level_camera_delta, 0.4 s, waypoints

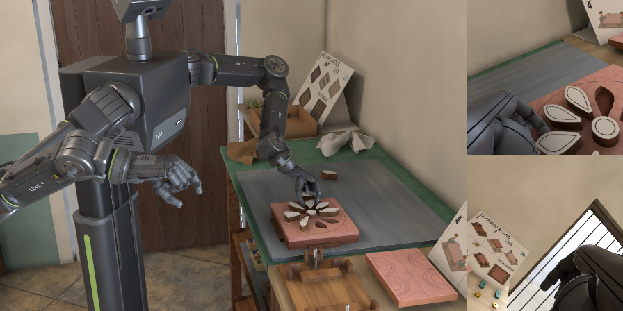R -97 443 908, 57 82 0, 82 -57 -1, 19, tips 12 17 104, 13 62 105, 5 36 62, -8 34 55, -18 33 50. L 200 749 1466, 6 92 -38, -99 0 -16, 13, tips 13 -22 104, 13 -57 105, 6 -37 53, -8 -36 47, -18 -35 43. Base. Camera 811, -1 38 93, 100 3 0

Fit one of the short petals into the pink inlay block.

R500500500500500500499t500500500i500500500m500500500r500500500l500500500 L500500500500500500501t500501500i500498500m500500500r500501501l500500500 B500500500
